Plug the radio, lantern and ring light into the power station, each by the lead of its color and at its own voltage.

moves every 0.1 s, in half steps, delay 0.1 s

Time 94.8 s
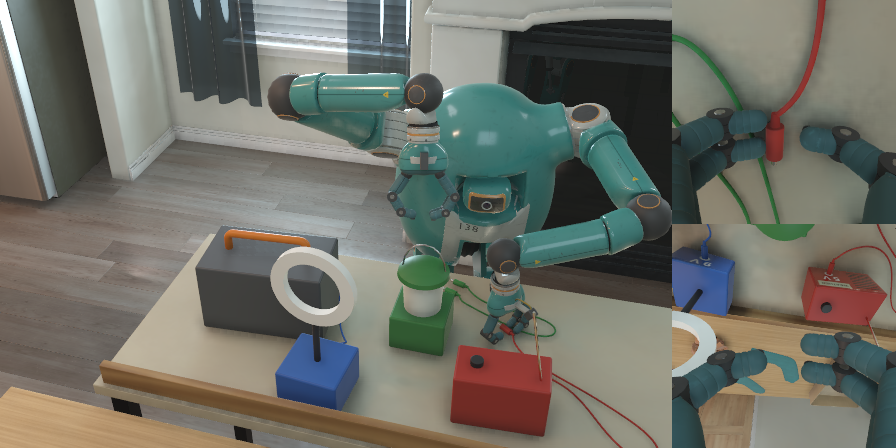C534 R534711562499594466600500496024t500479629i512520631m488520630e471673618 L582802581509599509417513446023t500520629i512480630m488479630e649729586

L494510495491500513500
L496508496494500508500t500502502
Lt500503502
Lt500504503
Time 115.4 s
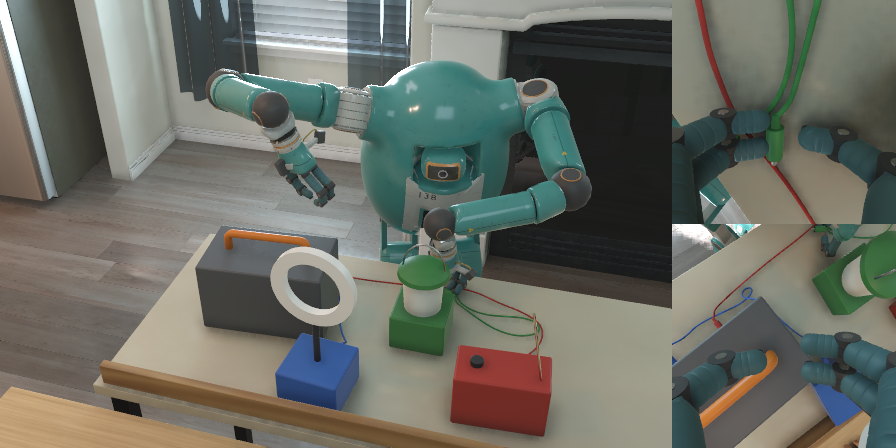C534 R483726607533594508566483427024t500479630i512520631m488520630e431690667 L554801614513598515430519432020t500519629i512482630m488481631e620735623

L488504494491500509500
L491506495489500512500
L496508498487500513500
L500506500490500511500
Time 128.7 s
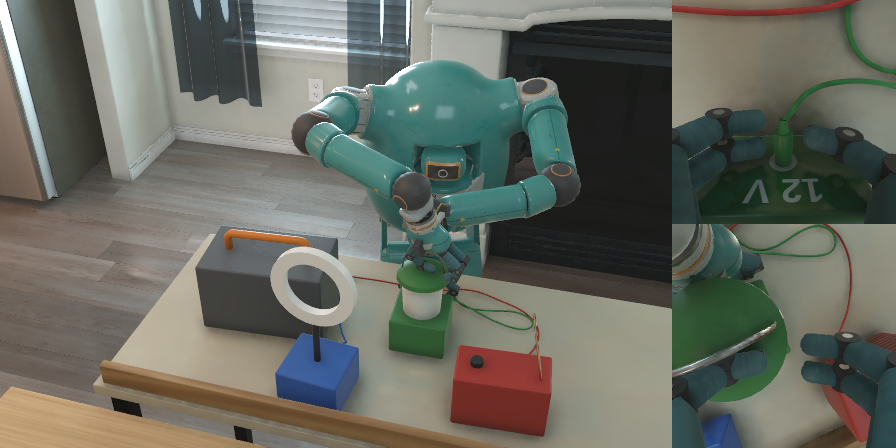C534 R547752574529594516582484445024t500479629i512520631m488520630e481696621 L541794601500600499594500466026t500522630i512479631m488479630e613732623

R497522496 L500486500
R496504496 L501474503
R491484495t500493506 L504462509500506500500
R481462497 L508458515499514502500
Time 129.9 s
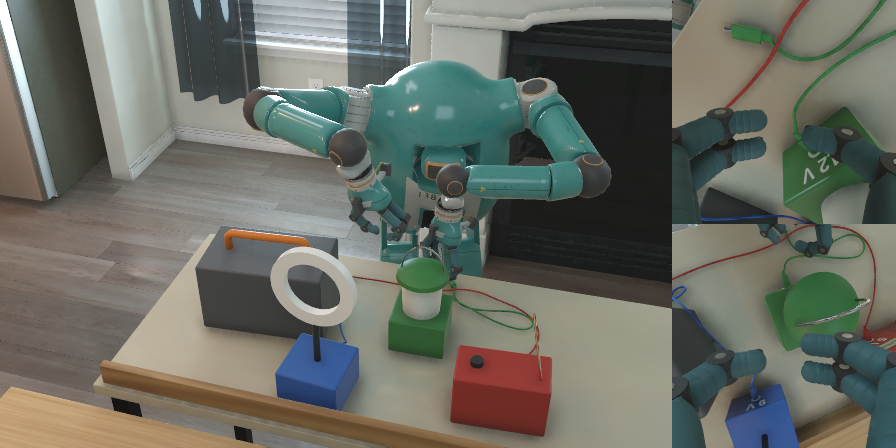C534 R515735588531594515582482445024t500478630i512520631m488520630e455688637 L549781612490599493535497407025t500521630i512480631m488480630e629726623

R397474558e433494576 L523502525495584497500
R400476557 L523502525496584498500
R409478551 L522500527496584498500
R426484541 L522502527495584497500
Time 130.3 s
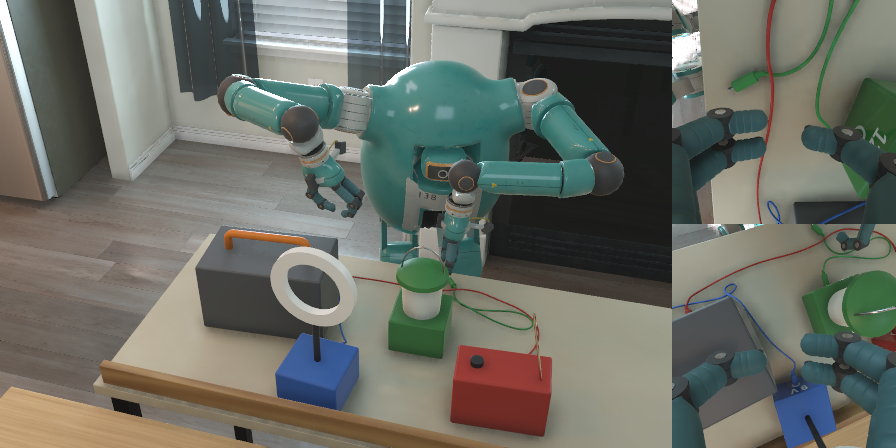C534 R493729600531594515582482445024t500479630i512520631m488520630e439688653 L554781618487599496474492404025t500521630i512480631m488480630e636726624

R448488527 L523502525491582500500e531492509
R469494518 L525504526490582502500
R487498509 L523504525487580503500
R497502501503500499500 L520508523489570504500
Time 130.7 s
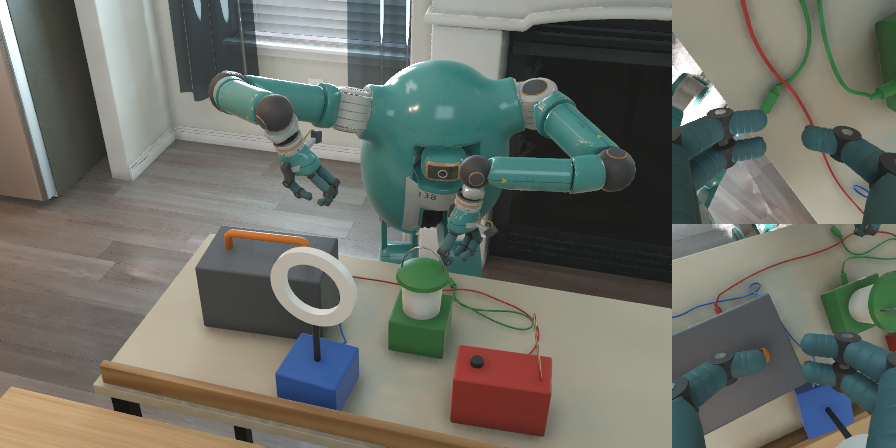C534 R483726606530594515582482445024t500479630i512520631m488520630e433689662 L559781624484599496424485437025t500521630i512480631m488480630e643725626

L515512519490556502500
L512516513493540501500
L505514507497524501500
L503512504
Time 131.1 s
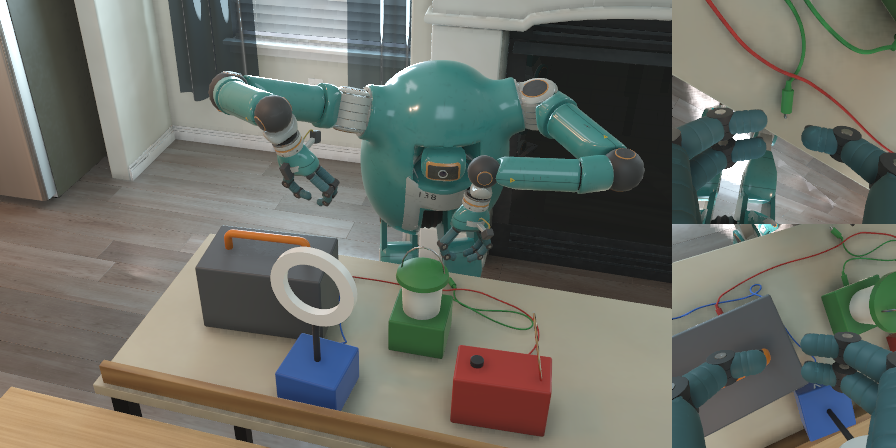C534 R483726606531594516582483445024t500479630i512520631m488520630e433690662 L562784627481598496407480470025t500521630i512480631m488480630e648726628

L500508500500502500500
L500504500
hold
R500500500 L500500500500500500500
L498508499499500497500
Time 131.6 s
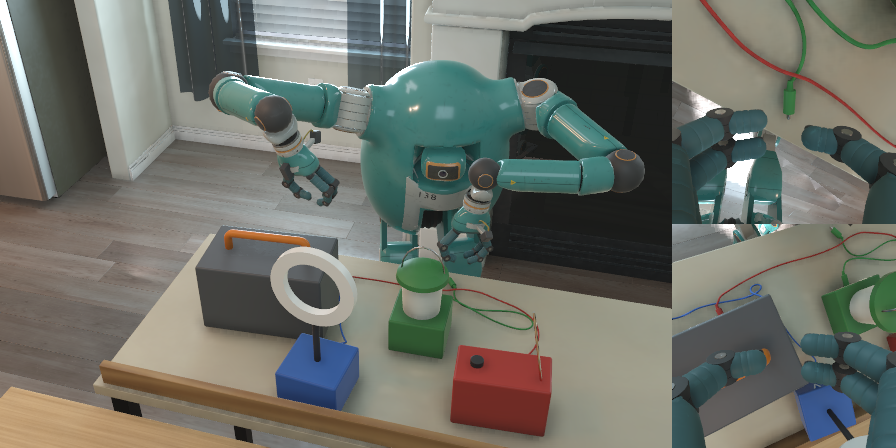C534 R483726606531594516582483445024t500479630i512520631m488520630e433690662 L562785627480598496406480473025t500521630i512480631m488480630e649727628

L490528493504500488500
L482546487507500481500
L480556486507502481500
L484558487506502483500
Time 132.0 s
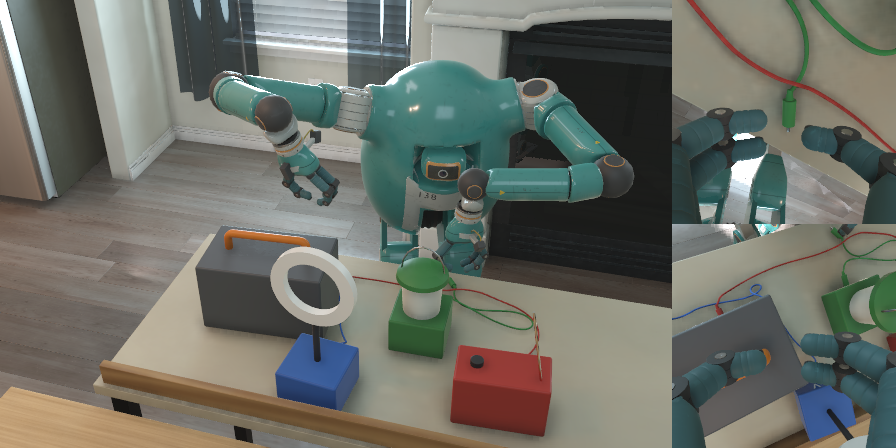C534 R483726606531594516582483445024t500479630i512520631m488520630e433690662 L560792626490599500404490473025t500521630i512480631m488480630e643729626

L492550494503500490500
R500500500 L496538498
L497524501
L499514502500500500500
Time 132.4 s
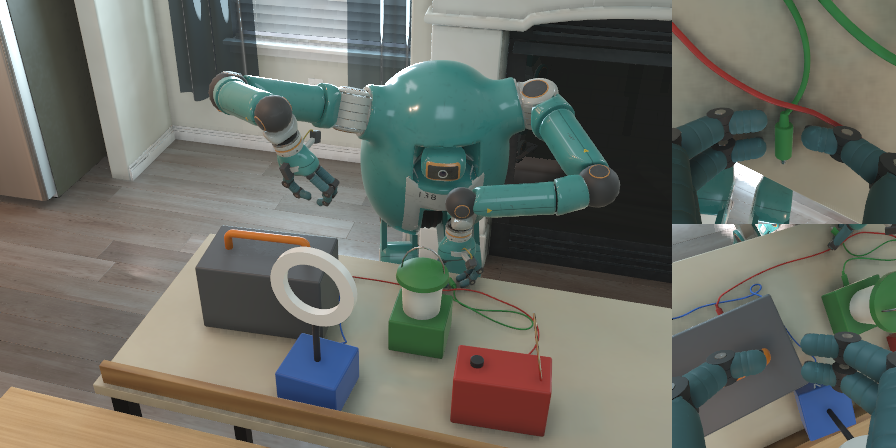C534 R483726606531594516582483445024t500479630i512520631m488520630e433690662 L558802624496600502404496473025t500521630i512480631m488480630e636734625

L500506500
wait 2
Lt500495500i500504501m500504501
hold
Li500504501m500504501
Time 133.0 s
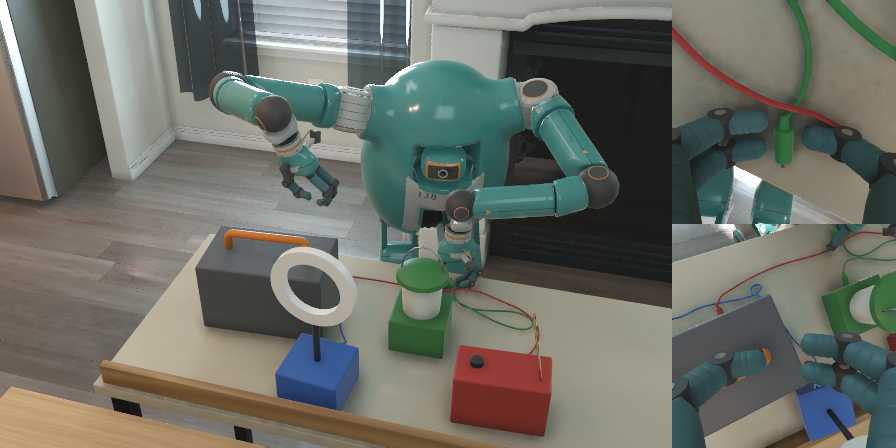C534 R483726606531594516582483445024t500479630i512520631m488520630e433690662 L558802625496600501404497473023t500521630i512481630m488480630e635735625

Lt500497500i500504501m500505501
Lt500497500i500504501m500505500
Lt500497500i500504501m500505500
Lt500497500i500504500m500505500
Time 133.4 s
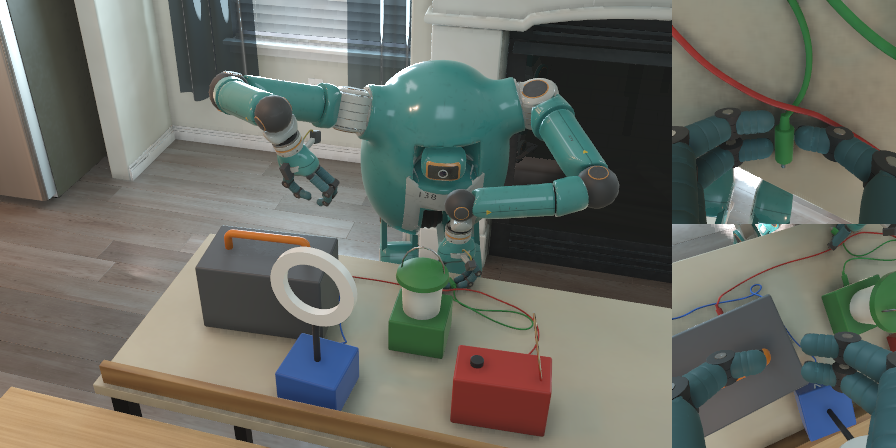C534 R483726606531594516582483445024t500479630i512520631m488520630e433690662 L558802625496600501404497473013t500516630i512486630m488486630e635735625

Lt500501500i500504500m500500501
Lt500502500i500504501m500499500
Lt500496497i500503498m500504498
Lt500488493i500508495m500510495
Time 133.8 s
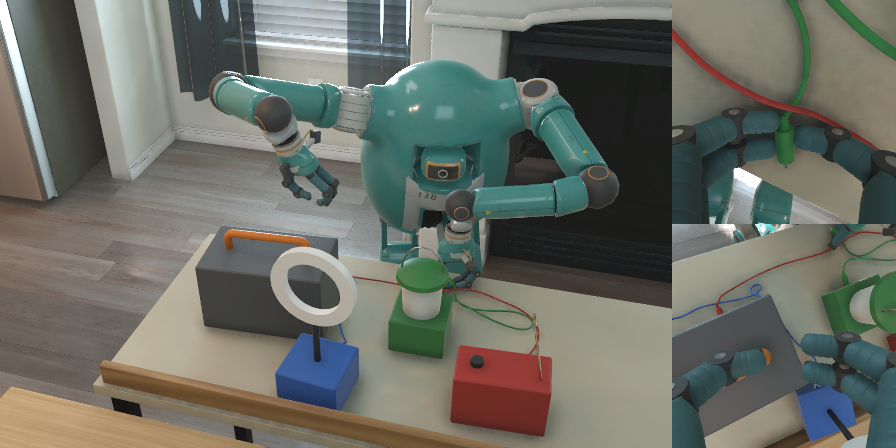C534 R483726606531594516582483445024t500479630i512520631m488520630e433690662 L558802625496600501404497473010t500516630i512489630m488488630e635735625

Lt500481488i500512492m500515492
L498498499t500481488i500513492m500515492
L497486501i500514492
L493474505m500516491
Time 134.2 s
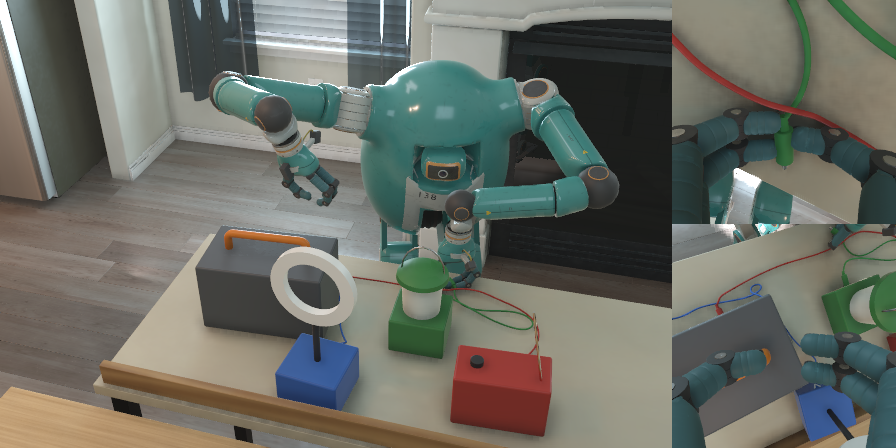C534 R483726606531594516582483445024t500479630i512520631m488520630e433690662 L558803625496600502404497473006t500512628i512490629m488489630e635735625

L481462515
L472460524
L473466522
L480478517
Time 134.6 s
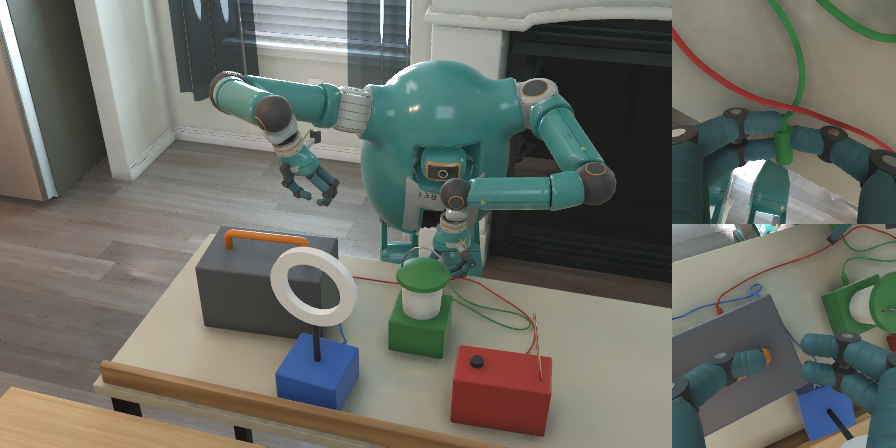C534 R483726606531594516582483445024t500479630i512520631m488520630e433690662 L555795628496600501404496473006t500512628i512490629m488489630e632732624

L491488509
hold
L500500500
hold
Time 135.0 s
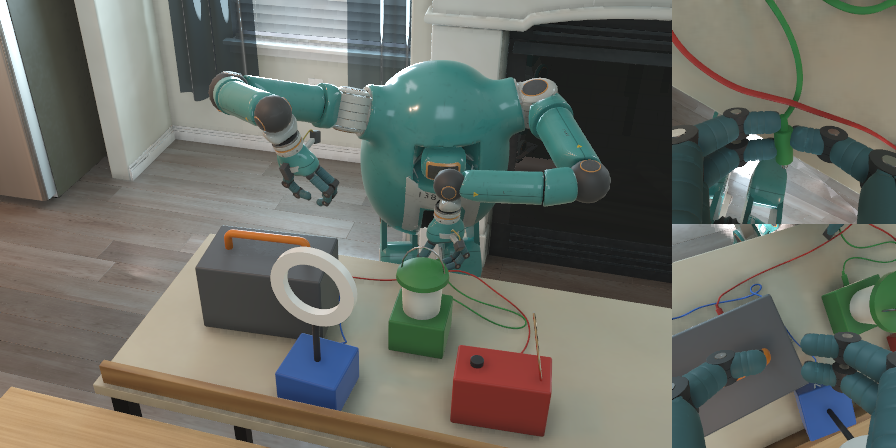C534 R483726606531594516582483445024t500479630i512520631m488520630e433690662 L552792630496600502404496473006t500512628i512490629m488489630e629730623

hold
hold
L500502500
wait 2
R481508470 L478484504
R464518439499500502500 L454468511
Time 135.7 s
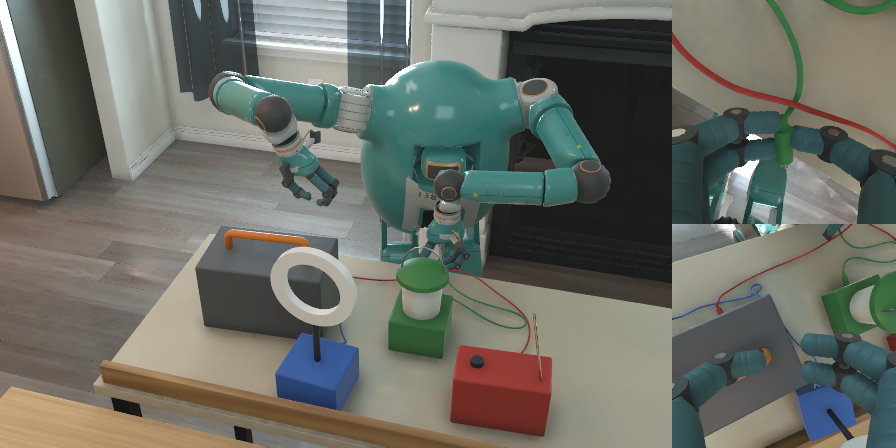C534 R483726606531594516582483445024t500479630i512520631m488520630e433690662 L552793630496600502404496473006t500512628i512490629m488489630e629730623

R454536423 L438456516
R455550426 L433452518498498499500
R464568442 L431452517500492500500e429466498
R475580461 L432456515501482503500
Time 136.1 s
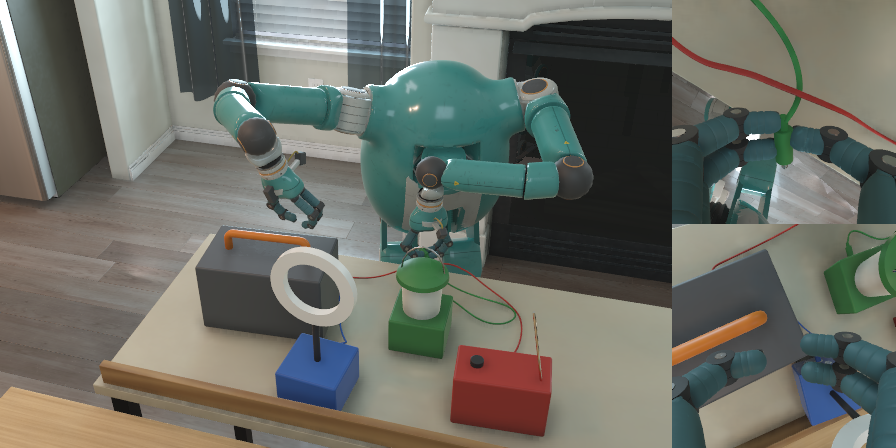C534 R475733591531594516582483445024t500479630i512520631m488520630e438692653 L540784633496600501404497473005t500512628i512490629m488489630e617726622

R488582480e500518491 L440464512501468507500
R496572494 L448474510499456511500
R500548500499500502500 L453486508498444517500
R499528502 L459492506501436521500
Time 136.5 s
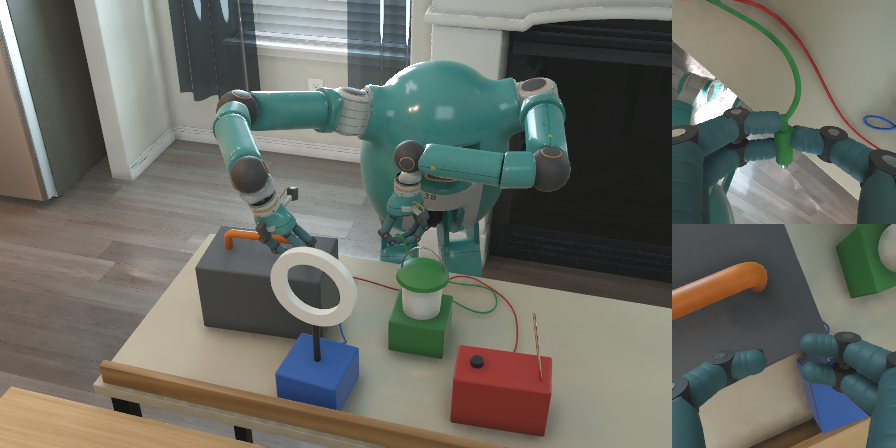C534 R472750586531594516582483445024t500479630i512520631m488520630e438696650 L527776636492600501413493452005t500512628i512490629m488489630e606721622

L462494505505432521500
L461496503508430520500
L458498503512430515500
R500500500 L457498505518428513500
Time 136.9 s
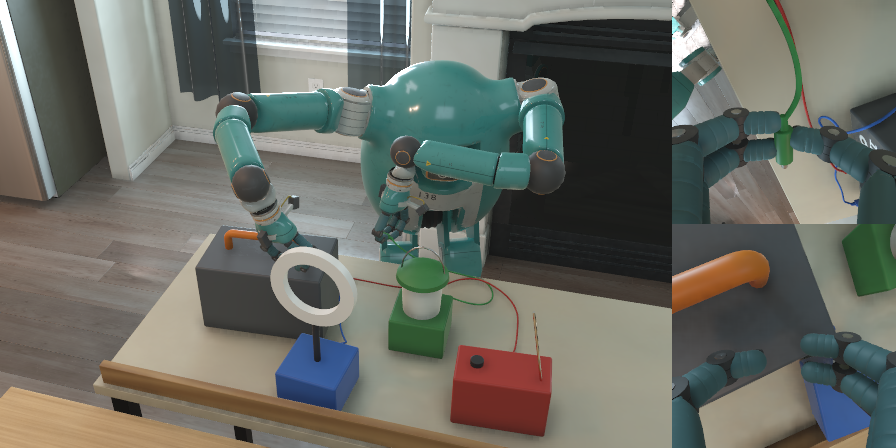C534 R471753586530594516582483445024t500479630i512520631m488520630e438697650 L518775637479598497447486416005t500512628i512490629m488489630e604724623

L458500503521428511500e472510506
L458500503523428507500
L456500502522430505500
L456502502523428503500
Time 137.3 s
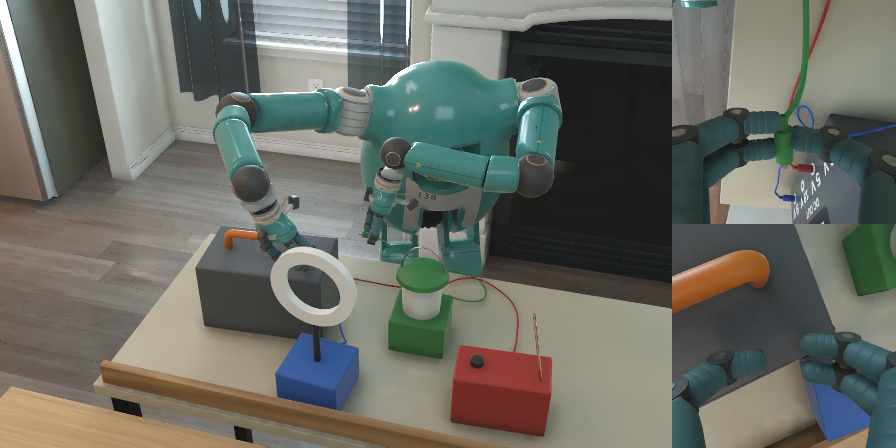C534 R471753586530594516582483445024t500479630i512520631m488520630e438697650 L509774638473596499498498400005t500512628i512490629m488489630e598726624

L458502503525428504500
L458504503525430504500
L459506502524432505500
L461508503521432508500
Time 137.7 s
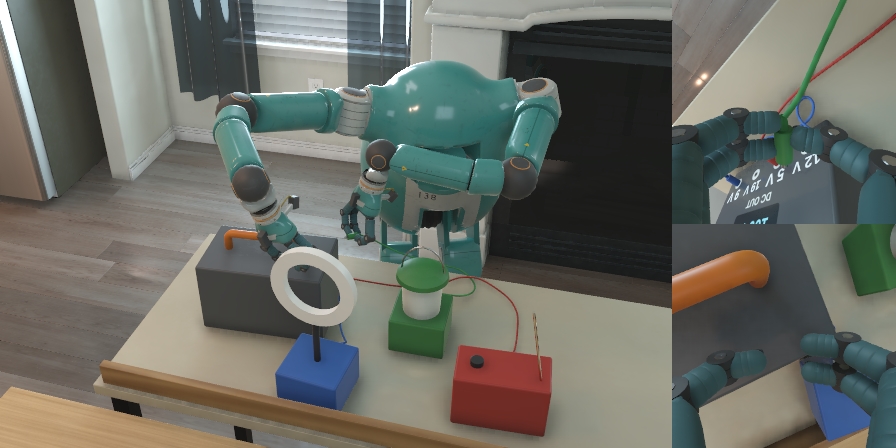C534 R471753586530594516582483445024t500479630i512520631m488520630e438697650 L499775639471596503549517414005t500512628i512490629m488489630e590730627

L462510505521434508500
L462516503521440508500
L466526501519450507500
L471538496515460505500
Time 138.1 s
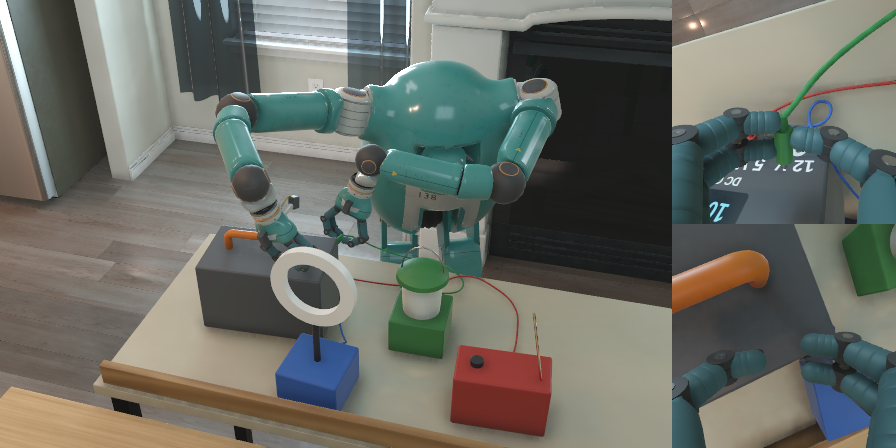C534 R471753586530594516582483445024t500479630i512520631m488520630e438697650 L491777640466594503581531450005t500512628i512490629m488489630e585734630

L477550493507476504500e487524512
L481556493504488502500e490522511
L487554491
L493546492
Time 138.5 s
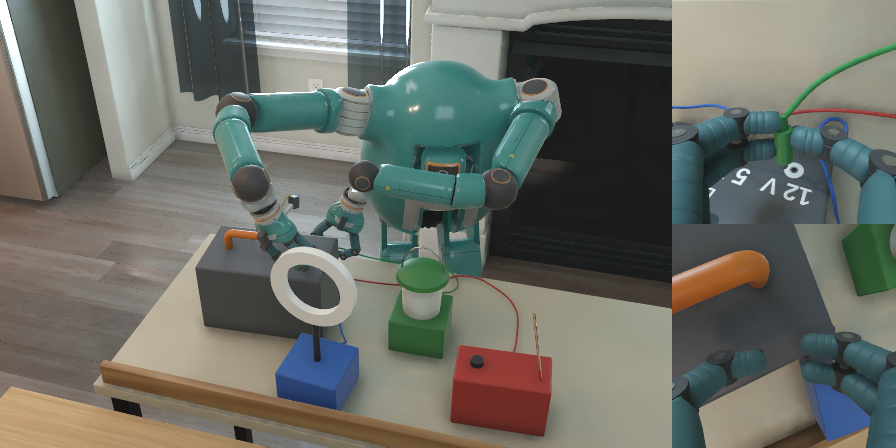C534 R471753586530594516582483445024t500479630i512520631m488520630e438697650 L485787639463593503588536471005t500512628i512490629m488489630e582740633

L496532494
L497518496
L498508499
hold
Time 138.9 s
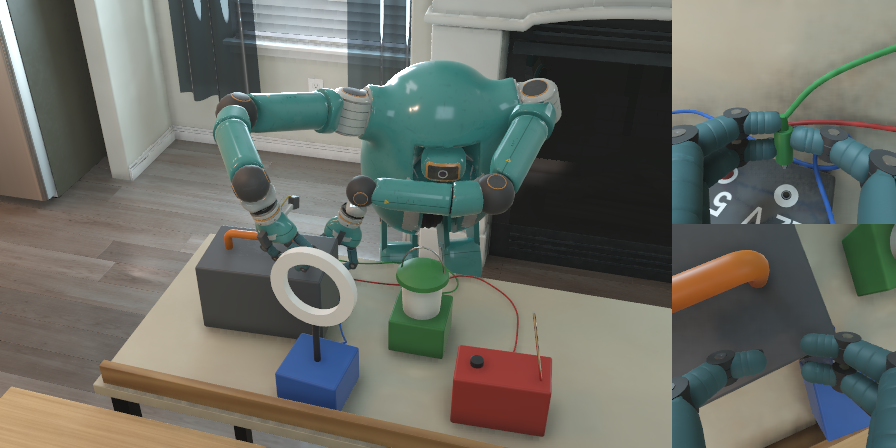C534 R471753586530594516582483445024t500479630i512520631m488520630e438697650 L484795637463593503588537471005t500512628i512490629m488489630e581744634

hold
hold
R504512502 L498498486500498500500
R504524504 L496496473499496502500
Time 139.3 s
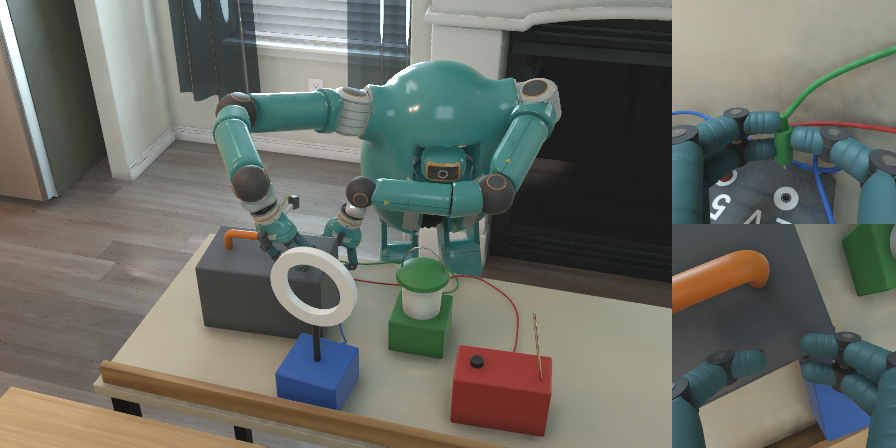C534 R472753586530594516582483445024t500479630i512520631m488520630e438697650 L484795637463593503588537471005t500512628i512490629m488489630e581744634

R503526504 L495496470499496502500
R499522502 L494498472
R500520500 L496498478500498500500
R500518500 L496498482
